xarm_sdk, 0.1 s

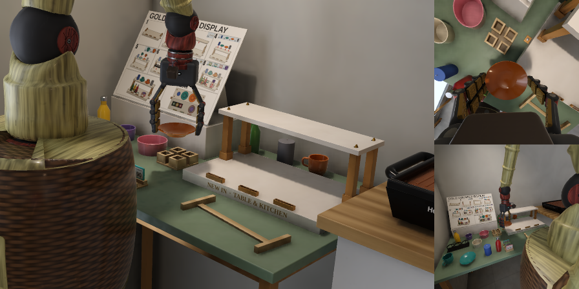R 493 -36 112, 0 1 -100, 33 -94 -1, 98. Base. Camera -961 -854 635, 85 41 -32, 45 -89 5
arm.set_servo_cartesian([493.5, -35.7, 111.7, -179.5, -0.5, 19.2])
arm.set_gripper_position(629)
base.move(0.0, 0.0, 0.0)

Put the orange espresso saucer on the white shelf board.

arm.set_servo_cartesian([495.6, -101.5, 131.1, -180.1, 0.0, 19.2])
arm.set_gripper_position(604)
base.move(-0.1, 0.0, 0.0)
